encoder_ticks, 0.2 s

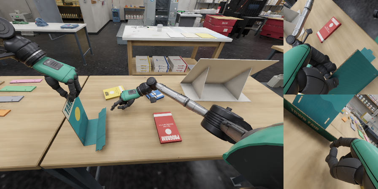R joints 48 36 -46 71 108 -63 -75, 548 -112 10, 7 36 -93, 16 91 37, 0, tips 33 78 94, 29 110 121, 6 41 64, -10 38 59, -22 38 55. L joints 73 28 -46 84 97 -102 -58, 480 80 219, 4 4 -100, 37 93 5, 0, tips 15 -39 124, 24 -53 125, 6 -49 124, -10 -43 56, -22 -42 51. Torso joints 290. Base. Camera 114 -33 493, 69 -31 -65, -38 -92 3
2589,2457,1526,2852,3273,1336,1194,0,33,78,94,29,110,121,6,41,64,-10,38,59,-22,38,55,2880,2371,1520,3008,3153,886,1385,0,15,-39,124,24,-53,125,6,-49,124,-10,-43,56,-22,-42,51,290,0,0,2048

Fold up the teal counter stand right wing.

2600,2412,1513,2823,3249,1357,1199,0,33,78,94,29,110,121,5,41,64,-10,38,58,-22,38,55,2877,2371,1518,3005,3152,887,1382,0,15,-54,119,23,-47,123,5,-43,121,-10,-43,56,-22,-42,51,290,0,0,2048
